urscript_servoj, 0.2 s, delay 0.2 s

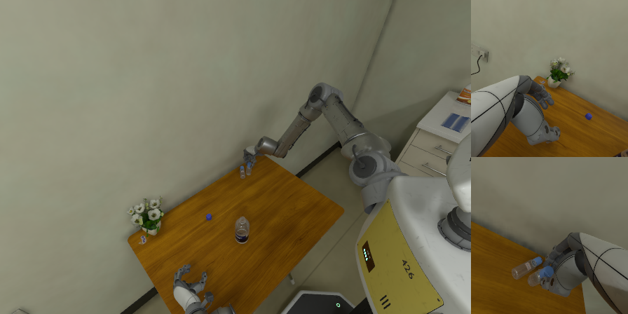R joints 38 96 -100 96 13 -31 135, 427 -722 80, 0 0 -100, 57 -82 0, 16, tips 16 32 134, 25 65 135, 7 63 136, -11 59 131. L joints 31 21 -50 92 47 -30 59, 620 -103 123, -19 -83 -52, -98 22 0, 46, tips 14 -20 134, 25 -81 135, 7 -82 135, -11 -44 71. Torso joints 747. Camera 456 247 1017, 4 -74 -67, -100 -5 0
servoj([0.6548, 1.6750, -1.7493, 1.6787, 0.2325, -0.5457, 2.3494]) # right
rq_move(217) # right
set_thumb([0.016, 0.032, 0.134]) # right
set_index([0.025, 0.065, 0.135]) # right
set_middle([0.007, 0.063, 0.136]) # right
set_ring([-0.011, 0.059, 0.131]) # right
servoj([0.5477, 0.3587, -0.8712, 1.6045, 0.8185, -0.5182, 1.0343]) # left
rq_move(142) # left
set_thumb([0.014, -0.020, 0.134]) # left
set_index([0.025, -0.081, 0.135]) # left
set_middle([0.007, -0.082, 0.135]) # left
set_ring([-0.011, -0.044, 0.071]) # left
set_torso([0.747])

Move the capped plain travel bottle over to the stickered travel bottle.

servoj([0.6460, 1.6668, -1.7450, 1.6690, 0.2221, -0.5454, 2.3596]) # right
rq_move(253) # right
set_thumb([0.016, 0.043, 0.131]) # right
set_index([0.023, 0.059, 0.133]) # right
set_middle([0.006, 0.057, 0.133]) # right
servoj([0.5481, 0.3585, -0.8714, 1.6035, 0.8191, -0.5181, 1.0341]) # left
rq_move(141) # left
set_thumb([0.014, -0.019, 0.134]) # left
set_middle([0.007, -0.083, 0.135]) # left
set_ring([-0.011, -0.043, 0.071]) # left
